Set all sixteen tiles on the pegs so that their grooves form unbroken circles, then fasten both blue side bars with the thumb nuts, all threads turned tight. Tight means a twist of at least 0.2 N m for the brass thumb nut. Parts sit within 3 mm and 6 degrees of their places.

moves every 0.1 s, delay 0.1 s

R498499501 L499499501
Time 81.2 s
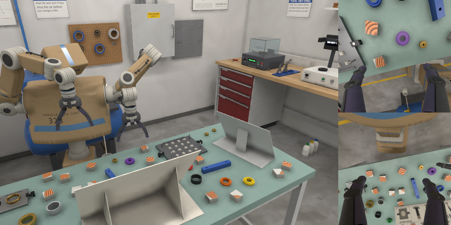C524 R391623500500600500597501526126t500426646i500574647e329549524 L454652522500600500404500474126t500575646i500426647e477557567

R499497501 L499497501
R499493501e501495498 L498492501e498493500
R498487501e501489496 L498486501e497485499
R498481501e501483496 L499481501e497479499
R499476501e502481497 L499476501e497477501
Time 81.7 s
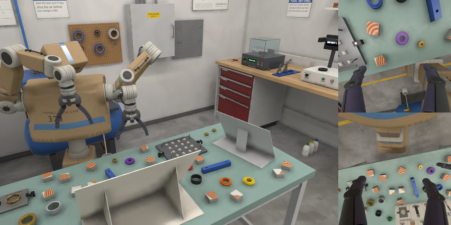C524 R391618500500600500597500526126t500426646i500574647e329545523 L454648522500600500404500474126t500575646i500426647e476551567

R499471501e502480499 L499471500e496475503
R498474501e502481500 L498474500e497477502
R498477501e502481500 L498477501e499479500
R499479501e502481500 L499479501e500480499
R499478501e502480500 L499477501e499478500
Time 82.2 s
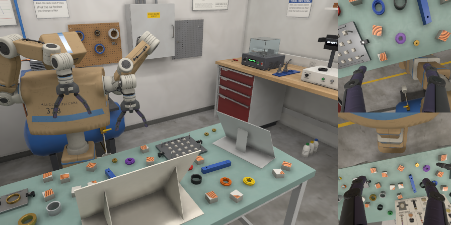C524 R391605500500600500597500526126t500426646i500574647e329534523 L454635522500600500404500474126t500575646i500426647e474539568

R498478501e502480500 L499477501e499478500
R498478501e502480500 L499477501e499478499
R498478500e502480500 L498478501e499478499
R499479500e502481500 L498479500e499479499
R499479501e502481500 L499479500e499479499
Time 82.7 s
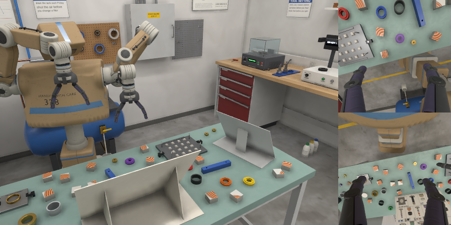C524 R391594500499600500597501526126t500426646i500574647e329522523 L454623522500600500404500474126t500575646i500426647e473527569

R498479501e502481499 L499479501e500480499
R498479501e502480499 L498479501e500480499
R498479501e502481500 L498479501e500480499
R498478501e502480500 L499477501e499479500
R499480502e502481500 L499480501e500480498
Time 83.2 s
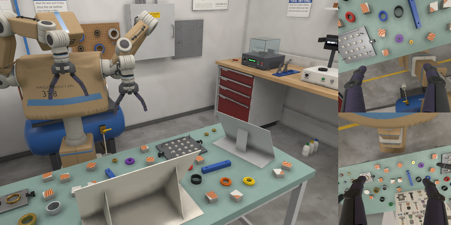C524 R391583500499600500597501526126t500426646i500574647e329511523 L454612522500600500404500474126t500575646i500426647e473515569

R499484502e502481498 L498485501e501481495
R498491501e502488498 L498491501e501488495
Re501496499
hold
hold
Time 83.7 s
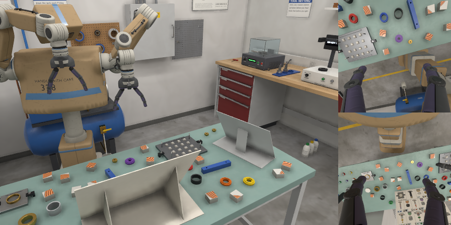C524 R391579500499600500597501526126t500426646i500574647e329506523 L454609522500600500404500474126t500575646i500426647e473510567

hold
hold
hold
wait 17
R489505493499499500500t500510500i500490500
R478512485500497499500t500512500i500488500e488499484
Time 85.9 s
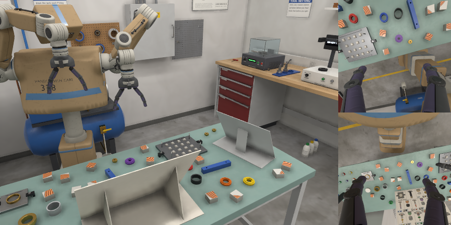C524 R391579500499600500597501526126t500426646i500573647e328506523 L454608522500600500404500474126t500575646i500426647e473510568

R469519477500495499500t500511500i500489500e482500473
R465526471500494500500t500508499i500490499e482504468
R466533468500493500500t500506500i500489500e485509464
R473537468499493500500t500505500i500489500e491514465
R481542469499493501500t500506500i500488500
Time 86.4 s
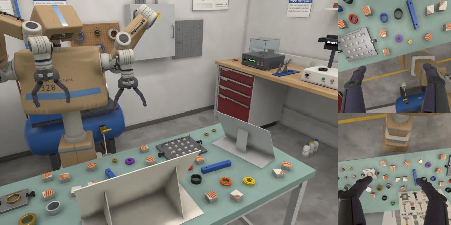C524 R375596483501600500593499537092t500443646i500552647e319509505 L453608521500600500404500474126t500575646i500426647e473510568

R488546471499492501500t500507500i500489496
R494548472499492500500t500508500i500489491e508533466
R498548472499493499500t500508500i500487485e508540463
R499550472499493499500t500508497e509546464
R500549472498492500500t500508493i500496493e510549469
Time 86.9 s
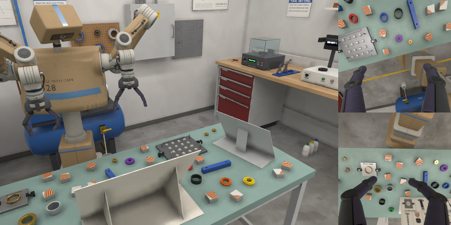C524 R372622467500600501587499550060t500455646i500532633e323526487 L454608521500600500404500474126t500575646i500426647e473510568

R500550472499492500500t500508490i500499497e511552474
R501548474499493500500t500510488e511551481
R501547475498493500500t500509495i500496498e511551486
R500544476498493500500t500508501i500487495e511549491
R500535480499494499500t500497502i500500501e510541496
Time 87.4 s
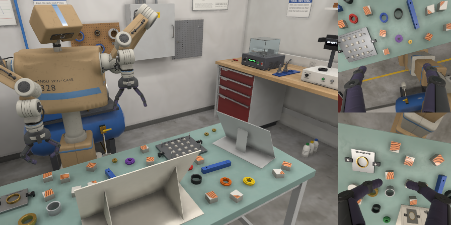C524 R373646454500600501580500560044t500468634i500530630e329553477 L454608522500600500404500474126t500575646i500426647e473510568

R500524486499496499500t500499495i500504502e509530499
R500512493t500499494e506517500
hold
R499499501
R499498501499500500500
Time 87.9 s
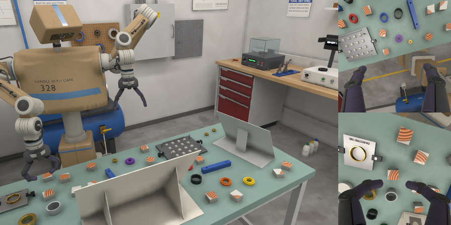C524 R374655448500600500576500564045t500469630i500531631e331561477 L454608522500600500404500474126t500575646i500426647e473510568

hold
hold
L500498500499499500500
L503496499498497501500
L508494498497495502500
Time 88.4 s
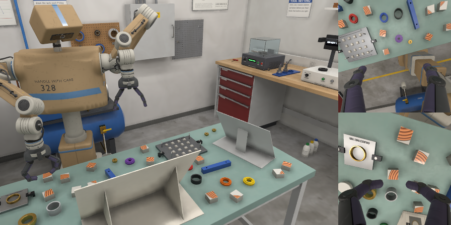C524 R374655448500600499576500564045t500469630i500531631e331561477 L454608521499600499404499472126t500575646i500426647e474510569

L513492496495493503500e509505515
L517491495493490505500e512508520
L520491495492488507500e516513525
L523491495491486509500e519519528
L525493495490485510500e520525530
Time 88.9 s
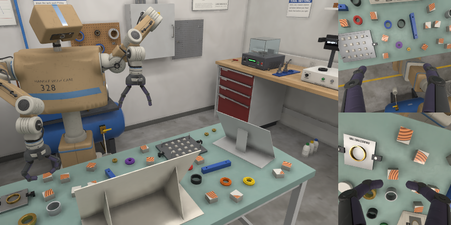C524 R374655448500600499576500564045t500469630i500531631e331561477 L463605518491599487411486457126t500575646i500426647e481517583

L525496496489485512500e521531531
L524502497490485515500
L519508496491487517500
L513515493491489518500e523553516
L504521489492493519500e522558507
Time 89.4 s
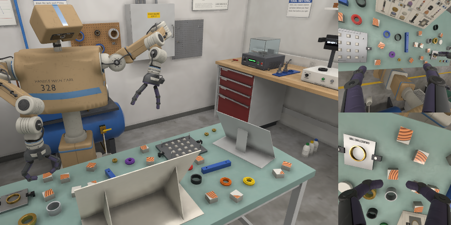C524 R374655448500600499576500564045t500469630i500531631e331561477 L476607514468587462436451441126t500575646i500426647e493539598

L494526484494497520500e521561495
L482529480496500520500e517560483
L470530475497505518500e513557471
L459529471498510515500e510552458
L451527470500513511500e504541448
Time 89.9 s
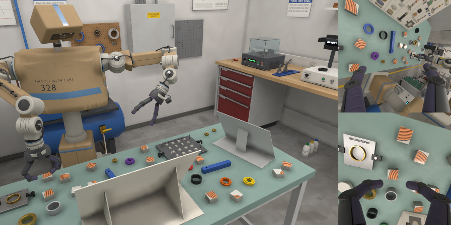C524 R374655448500600499576500564045t500469630i500531631e331561477 L467621503441568457455428447126t500575646i500426647e501570587

L445522469501517507500e498531437
L445519473502519502500e492518434
L448516477502521497500e486505432
L456512481501521492500e482490435
L466511485501521487500e477478438
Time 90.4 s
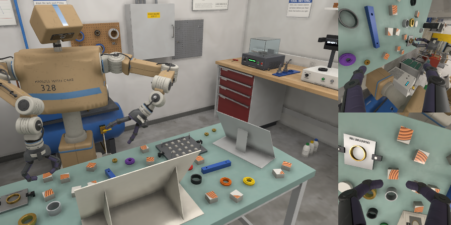C524 R374655448500600499576500564045t500469630i500531631e331561477 L440632488426565483444426462126t500575646i500426647e497577552

L478508486500519482500e474471442
L490505486499517479500e470465450
L502501486499515477500e468460457
L512496484498513475500e466459464
L519490484497510476500e466461473
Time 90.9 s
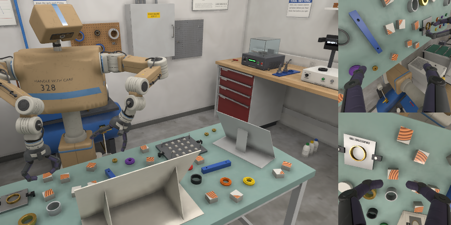C524 R374655448500600499576500564045t500468630i500531631e331561477 L435637480451587504414452486126t500575646i500426647e482558528

R498498502 L523485484496508477500e467463479
L525482484496506478500e469467485
L525480485496504480500e471472488
L521480488497503483500e475477492
L516482491497502487500e480483494
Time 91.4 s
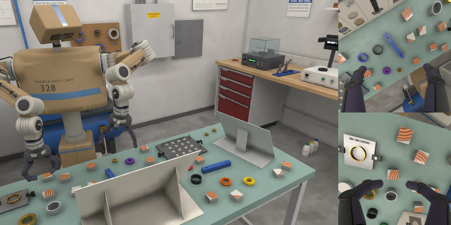C524 R374655448500600499576500564045t500468630i500531631e331561477 L449629471488599503401488499126t500575646i500426647e468541521

L512486494498501491500e485489496
L506491498499500495500
L501495500499500497500
hold
hold
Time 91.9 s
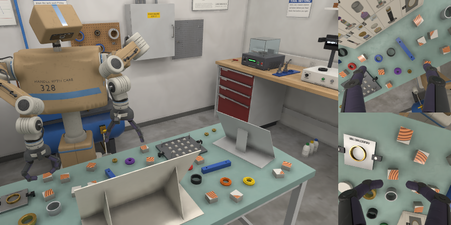C524 R374655448500600499576500564045t500469630i500531631e331561477 L454624469500600500400500500126t500575646i500426647e465537521

hold
hold
L498499502
L497498503
hold
hold
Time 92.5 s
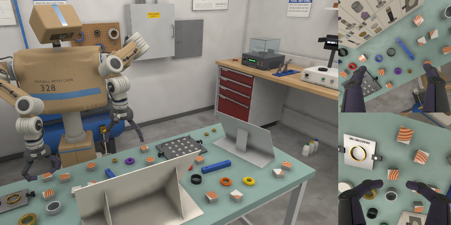C524 R374655448500600499576500564045t500469630i500531631e331561477 L454624469500600500400500501126t500575646i500426647e465537521

hold
R486499501500501500500 L486505506500501500500t500493500i500507500
R474499500500503500500 L472511512500503500500t500488500i500512500
R466499499501504500500 L459517516500504500500t500489500i500511500
R464499499501503500500 L452520518500504500500t500491500i500511500
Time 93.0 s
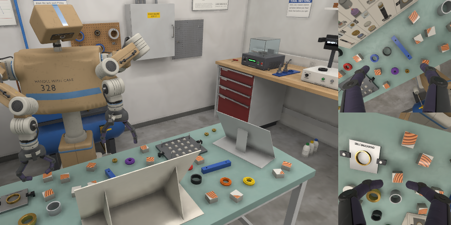C524 R365655448500600500579500562045t500468630i500531631e322559473 L444629473500600500400500504110t500564646i500437647e464539520

R469499500500503500500 L450522520500505500500t500493500i500511500
R476499500 L448522521500505501500t500495500i500511500
R487499501 L449523521500505501500t500495500i500511500
R495498501 L449523521500505501500t500494499i500511497
L449523521500505501500t500493499i500511493
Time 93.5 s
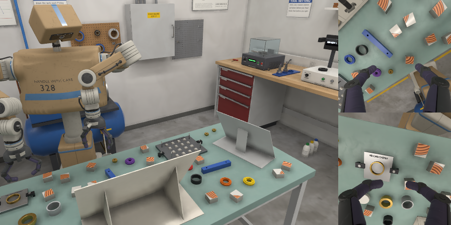C524 R355655447500600500580500560045t500468630i500531631e312557470 L417641482500600500401500513083t500554646i500453646e455546512

L448523522500505500500t500492500i500512487
L451522520500504500500t500492498i500511487
R499499502 L456520518500504501500t500492495i500504493
L464516515500504501500t500492492i500503496
L474511512t500490489
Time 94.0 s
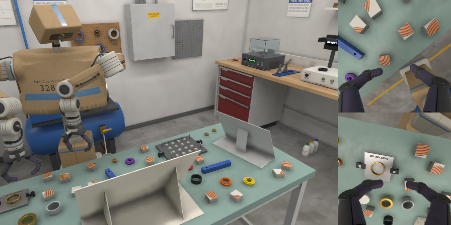C524 R355655447500600500580500560045t500468630i500531631e312557470 L392653491500600501402500521056t500540641i500467632e436555505

L487505507t500490493i500503499
Lt500490499i500512495
L500499501t500502501i500500499
Lt500502495
Lt500501494i500494502
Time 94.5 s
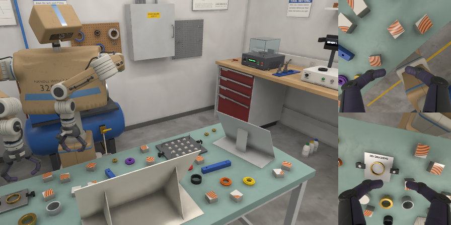C524 R355655447500600500580500560045t500468630i500531631e312557470 L388655493500600500402500521044t500533634i500472630e433557505

Lt500499496
R500498502 L502498501
R500497503 L503498501
hold
hold
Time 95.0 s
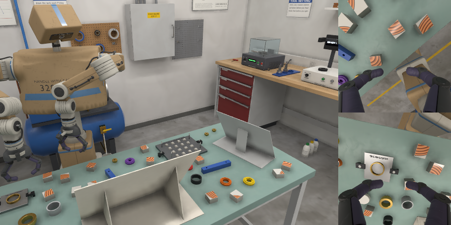C524 R355655447500600500580500560045t500468630i500531631e312557470 L389655493500600500402500521046t500532630i500469631e433557505

hold
B502502502
B508509508
B516519515
B521525520
B519523519
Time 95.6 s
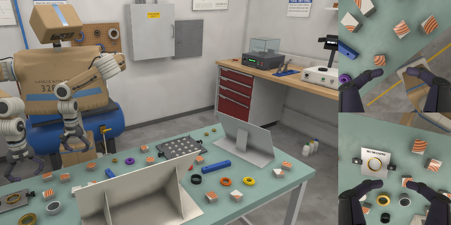C524 R364654444500600500578500562045t500468630i500531631e325557465 L397655491500600500402500518046t500532630i500469631e444557504

B512514512
R494497503500501499500
hold
hold
hold
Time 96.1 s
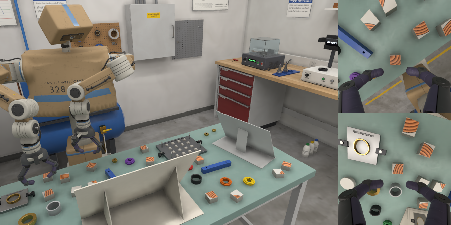C524 R373654442501600500577500564045t500468630i500531631e329557462 L404654489500600500401500516046t500532630i500469631e449556504

R504500500
hold
hold
hold
hold
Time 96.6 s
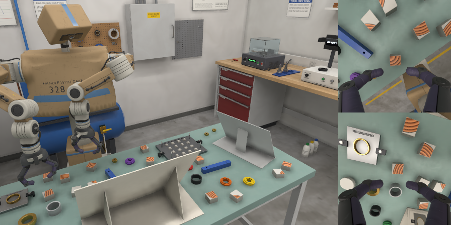C524 R374655442500600500577500564045t500468630i500531631e330557462 L406655489500600500401500515046t500532630i500469631e449557504

hold
hold
hold
hold
R502512506 L501512506
R504525510500499500500 L501526509
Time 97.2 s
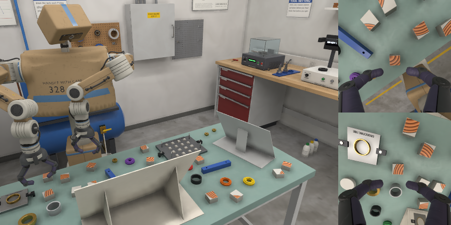C524 R374657442500600500577500564045t500468630i500531631e330559462 L406657490500600500401500515046t500532630i500469631e449558503

R504530510 L501530508
R502527507 L501527505
R501522504499500500500 L500522503
R500516502 L500516502
R500512502 L500512501
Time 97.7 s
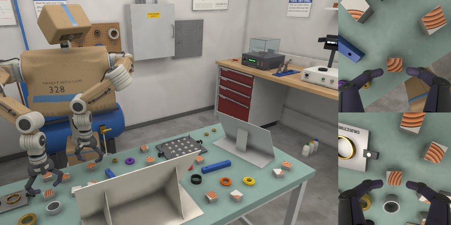C524 R375670445500600500577500564045t500468630i500531631e334569462 L406671492500600501401500515046t500532630i500469631e447568503

R500509501 L500509501
R500506501 L500506501
R500503501e501509501 L500504501
R499501502
R499500502
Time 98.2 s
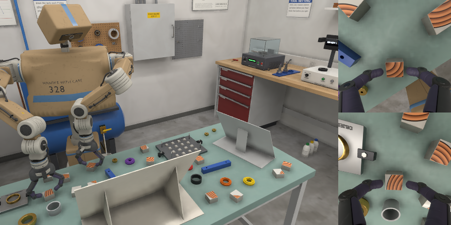C524 R376674445500600500577500564045t500468630i500531631e334573463 L406674491500600500401500515046t500532630i500469631e447571503

hold
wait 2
Rt500503500i500495500 Lt500497500i500505500
hold
Rt500507500i500495500 Lt500496500i500505500
Ri500495500 Lt500494500i500505500
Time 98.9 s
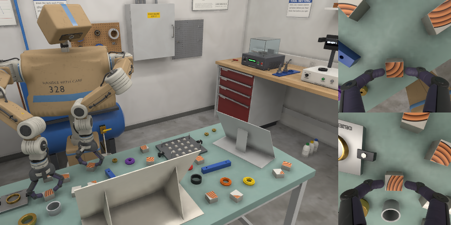C524 R375674445500600500577500564037t500472630i500526631e334573463 L406674491500600500401500515038t500529630i500474631e447571503

Rt500504500i500495500 Li500505500
Rt500498500i500499500 Li500505500
Rt500500499i500496498 Lt500501499i500502499
Rt500502499i500495498 Lt500499498i500505497
Rt500504499i500494498 L500496501
L500490502t500496499i500505499
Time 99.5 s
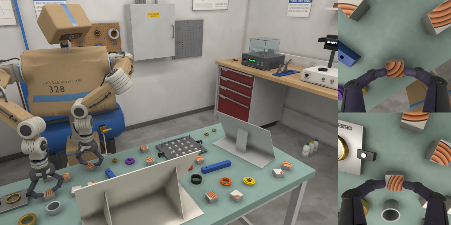C524 R376674445500600500576500564032t500474630i500523630e334573463 L406674491500600500401500516032t500526630i500478630e447571503

R499496501 L500480501i500506499
R499491501 L501470500500499500500t500495498i500507498
R500482502t500504499i500494498 L506464498500486500500t500494498i500509497
R500473502i500493497 L515463494500466500500i500510496
R504467510500502500500t500505498i500492497 L522471490500452500500t500493497i500511495
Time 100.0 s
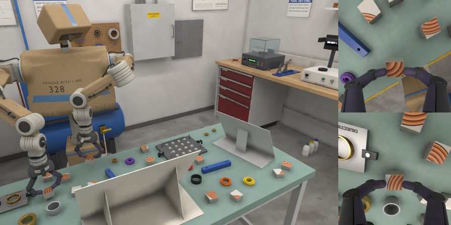C524 R375667445500600500577500564031t500475630i500523630e332568462 L409659490499600500400499492031t500525630i500477631e453561504

R509462524500507500500 L525484487501444500500
R514468539501511501500t500507497i500490497 L525494487501443499500
R518481550501514501500 L524498488500444499500e517504504
R520491555500516500500t500508496i500489495e519500507 L521499490500452500500e512498504
R520496554500516500500 L516498493500463500500e509498503
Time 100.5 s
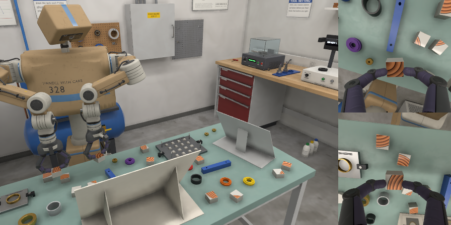C524 R383655465500600499588500547031t500475630i500523631e335561463 L422655483499600500453500411031t500525630i500477631e463561506

R517498547501513500500 L510498496500477499500e503500501
R512499537501510500500e520499510 L504499499500490499500e501501500
R507499522501506500500e513494507
R502499510501503500500
hold
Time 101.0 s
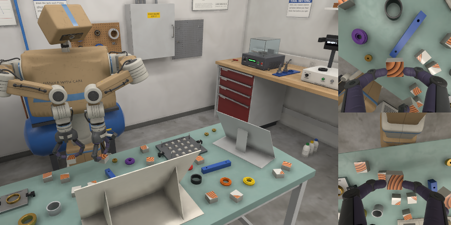C524 R389655481500600500595500532031t500475630i500523631e344561467 L425655482500600500473500404031t500525630i500477631e465561507

R499498501
L499499501
hold
hold
L498499501
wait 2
